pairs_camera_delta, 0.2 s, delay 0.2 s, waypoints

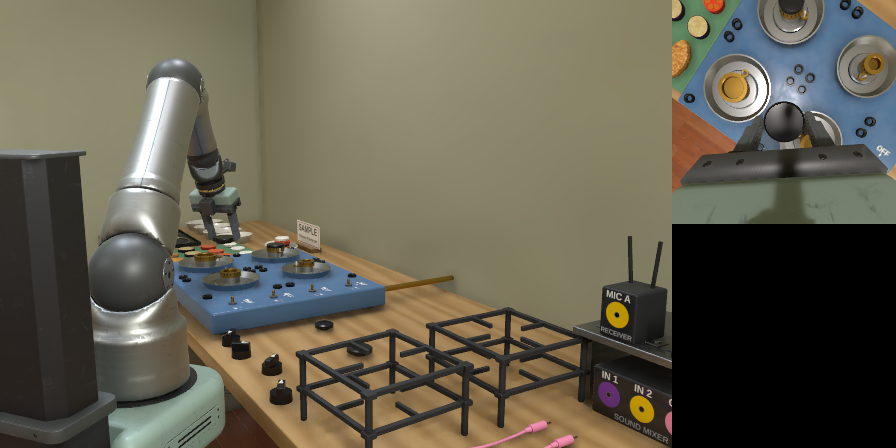R -277 25 1582, 14 86 48, 93 5 -36, 58. Base. Camera 1307, -1 -99 -17

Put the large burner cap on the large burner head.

position x=-63 y=+2 z=+92 rotation rx=+0.0 ry=-17.3 rz=-2.6 grip=-9 | base forward=+0 left=+0 turn_left=+0.1
